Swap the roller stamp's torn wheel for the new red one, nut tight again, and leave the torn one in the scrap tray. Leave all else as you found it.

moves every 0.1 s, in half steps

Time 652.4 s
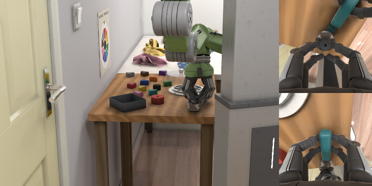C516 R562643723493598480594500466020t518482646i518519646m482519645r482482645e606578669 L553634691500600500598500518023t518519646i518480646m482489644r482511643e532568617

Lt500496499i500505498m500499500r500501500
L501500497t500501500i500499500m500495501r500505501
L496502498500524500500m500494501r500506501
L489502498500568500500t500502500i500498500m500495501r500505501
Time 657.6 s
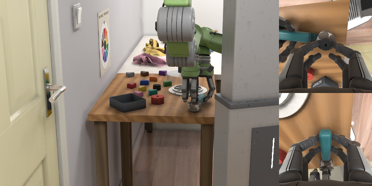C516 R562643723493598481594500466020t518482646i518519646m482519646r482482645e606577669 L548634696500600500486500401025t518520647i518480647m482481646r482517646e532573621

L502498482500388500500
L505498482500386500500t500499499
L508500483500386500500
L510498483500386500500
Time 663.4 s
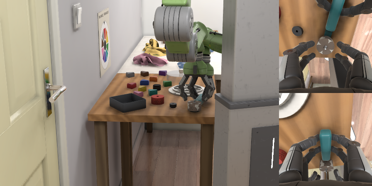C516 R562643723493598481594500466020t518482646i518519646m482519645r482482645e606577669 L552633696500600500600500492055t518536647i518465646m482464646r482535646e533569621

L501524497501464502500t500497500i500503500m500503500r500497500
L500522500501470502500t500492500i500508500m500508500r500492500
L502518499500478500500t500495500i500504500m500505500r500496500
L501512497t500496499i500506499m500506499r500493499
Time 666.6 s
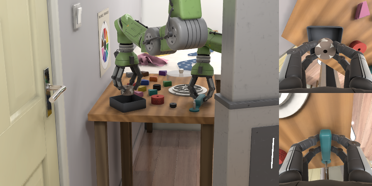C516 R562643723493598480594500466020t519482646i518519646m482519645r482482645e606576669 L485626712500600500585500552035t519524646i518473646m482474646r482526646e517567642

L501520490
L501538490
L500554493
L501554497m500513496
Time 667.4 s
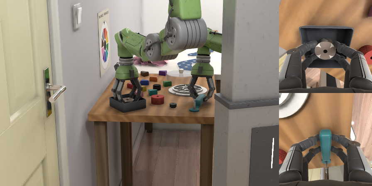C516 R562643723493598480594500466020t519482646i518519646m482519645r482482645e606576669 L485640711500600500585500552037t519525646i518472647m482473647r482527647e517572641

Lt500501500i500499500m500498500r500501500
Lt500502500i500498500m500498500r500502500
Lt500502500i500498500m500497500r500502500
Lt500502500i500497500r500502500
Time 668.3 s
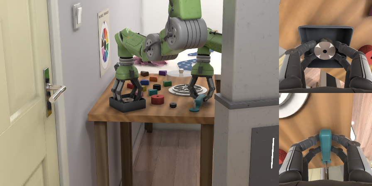C516 R562643723493598480594500466020t519482646i518519646m482519645r482482645e606576669 L485639711500600500585500552044t519529646i518469647m482470647r482530647e517572640

L503464498t500501500
L507450500500504500500t500501500
L522454507498510501500t500506500i500495500m500495500r500505500
L547470519498518501500t500507500i500494500m500494500r500506500
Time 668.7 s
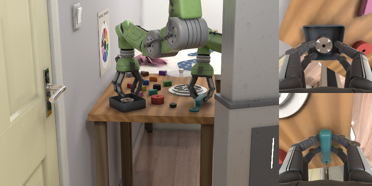C516 R562643723493598480594500466020t519482646i518519646m482519645r482482645e606576669 L486632711500600501586500550044t519530646i518470647m482470647r482530647e518569640

L573486530500526500500
L591496538500530500500r500503500
L596500539500530500500
L593502538499530498500
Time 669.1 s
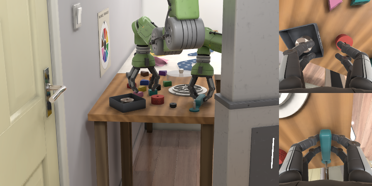C516 R562643723493598480594500466020t519482646i518519646m482519645r482482645e606576669 L504629719499600500595501531056t519536646i518464647m482464646r482536647e523568644

L579500531499526498500
L555500521502518499500
L531500510502512499500
hold
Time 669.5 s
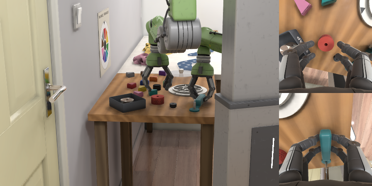C516 R562643723493598480594500466020t519482646i518519646m482519645r482482645e606576669 L516630724499600500599501517056t519536646i518464647m482464646r482536647e526567647

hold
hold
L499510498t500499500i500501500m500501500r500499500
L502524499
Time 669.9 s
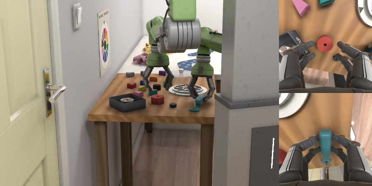C516 R562643723493598480594500466020t519482646i518519646m482519645r482482645e606576669 L517631724500600500599500516056t519536646i518464647m482464646r482536647e526567648

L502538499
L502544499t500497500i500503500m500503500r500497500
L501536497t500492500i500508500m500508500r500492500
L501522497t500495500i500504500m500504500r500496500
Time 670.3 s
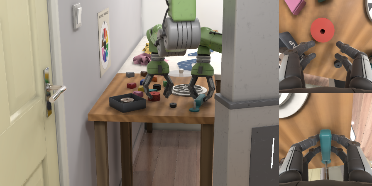C516 R562643723493598480594500466020t519482646i518519646m482519645r482482645e606576669 L517639725500600499599500516049t519533647i518467647m482467647r482533647e526570648

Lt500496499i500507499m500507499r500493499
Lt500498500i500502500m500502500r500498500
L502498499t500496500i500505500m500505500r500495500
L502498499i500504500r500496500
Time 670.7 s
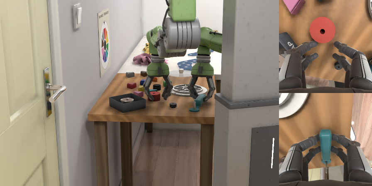C516 R562643723493598480594500466020t519482646i518519646m482519645r482482645e606576669 L517640725500600500599500516039t519528646i518472646m482473646r482528646e526570648

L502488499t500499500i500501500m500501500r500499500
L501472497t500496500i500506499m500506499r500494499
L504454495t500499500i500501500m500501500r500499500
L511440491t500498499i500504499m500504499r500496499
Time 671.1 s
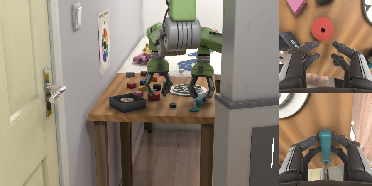C516 R562643723493598480594500466020t519482646i518519646m482519645r482482645e606576669 L517635724500600500599500516031t519524646i518477646m482477646r482523646e526569647

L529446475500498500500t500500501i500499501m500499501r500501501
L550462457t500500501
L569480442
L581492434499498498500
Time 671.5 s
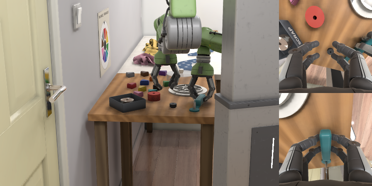C516 R562643723493598480594500466020t519482646i518519646m482519645r482482645e606576669 L524627718499600501599500517032t519524647i518476647m482476647r482524647e530566639

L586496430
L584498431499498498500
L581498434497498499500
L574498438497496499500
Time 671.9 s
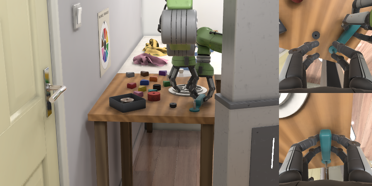C516 R562643723493598480594500466020t519482646i518519646m482519645r482482645e606576669 L542626704500600501598500518032t519524647i518476647m482476647r482524647e533565626

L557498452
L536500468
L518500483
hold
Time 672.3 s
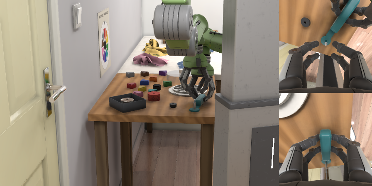C516 R562643723493598480594500466020t519482646i518519646m482519645r482482645e606576669 L552626695500600500598500519032t519524647i518476647m482476647r482524647e533564621

hold
hold
Re498510501 L491500504500498500500t500505500i500495500m500495500r500505500e501498502
L476500514500494500500t500510500i500490500m500490500r500510500
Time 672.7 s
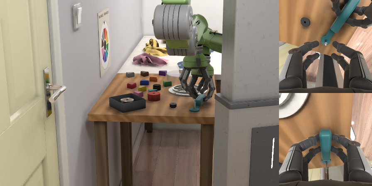C516 R562643723493598480594500466020t519482646i518519646m482519645r482482645e606577669 L551626696500600500598500520034t519525647i518475647m482475647r482525647e533564621

L454502528500492500500t500511500i500488500m500488500r500512500
L437502542502490499500
L426506552500488500500
L425506560501488502500
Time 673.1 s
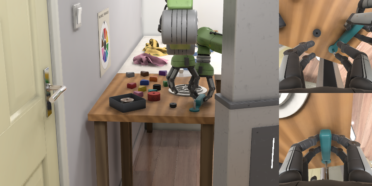C516 R562643723493598480594500466020t519482646i518519646m482519645r482482645e606578669 L539627704501600499596499527056t519536647i518464647m482464647r482536647e532564628

L428506568501488502500
L431506570501488502500
L435506575501488502500
L439508577503488501500
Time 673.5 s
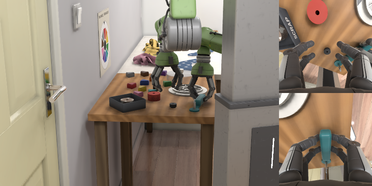C516 R562643723493598481594500466020t519482646i518519646m482519645r482482645e606578669 L524629720501600499594500535056t519536647i518464647m482463647r482537647e529564643

L446506577503488501500
L454506572503488501500
L468504553502490503500
L480502531502494503500
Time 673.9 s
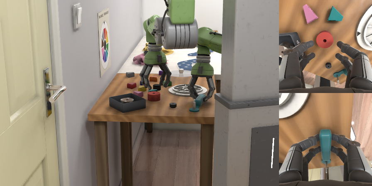C516 R562643723493598480594500466020t519482646i518519646m482519645r482482645e606578669 L514630735501600499590500543056t519536647i518464647m482463647r482537647e524561659

L492498513
hold
hold
hold
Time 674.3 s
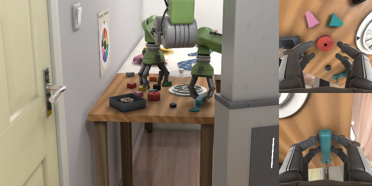C516 R562643723493598480594500466020t519482646i518519646m482519645r482482645e606578669 L513630737500600500590500544056t519536647i518464647m482463647r482537647e524560660

hold
L502500499
L502506499i500501500m500501500r500499500
L501516497
